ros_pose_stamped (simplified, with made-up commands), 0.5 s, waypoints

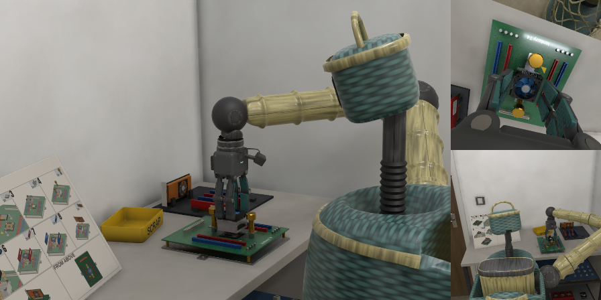R 576 -301 95, 0 0 -100, -7 100 0, 59. Base. Camera -400 1155 642, 55 -81 -22, -83 -56 -3
pose: {position: {x: 0.5760, y: -0.3006, z: 0.0954}, orientation: {x: 0.034, y: -0.999, z: -0.002, w: 0.001}}
gripper: {position: 0.0592}
base: {forward: 0.0000, left: 0.0000, turn_left: 0.000}

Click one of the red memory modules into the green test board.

pose: {position: {x: 0.5789, y: -0.3028, z: 0.1107}, orientation: {x: 0.034, y: -0.999, z: -0.004, w: 0.002}}
gripper: {position: 0.0593}
